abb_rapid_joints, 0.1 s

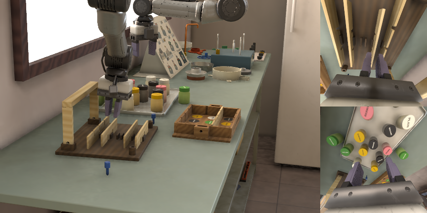R joints -16 4 -16 110 -1 -94 44, 280 -160 199, 0 0 -100, -47 -88 0, 59. L joints -18 43 -54 102 1 -55 -5, 117 264 90, 11 4 -99, 93 35 11, 15. Torso joints 672. Base. Camera -807 1523 539, 50 -83 -27, -85 -52 2
T_ROB_R: MoveAbsJ [-16.0,3.7,-15.7,110.2,-1.1,-93.7,44.0], vmax, fine, tool0;
T_ROB_R: g_MoveTo 59.0;
T_ROB_L: MoveAbsJ [-18.2,43.4,-54.3,101.8,1.0,-55.4,-5.0], vmax, fine, tool0;
T_ROB_L: g_MoveTo 15.0;
Set_torso [671.6];
Set_base [0.0,0.0,0.0];

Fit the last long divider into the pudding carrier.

T_ROB_L: MoveAbsJ [-16.0,44.3,-53.8,98.8,3.9,-52.6,-6.6], vmax, fine, tool0;
Set_base [0.0,0.1,0.0];
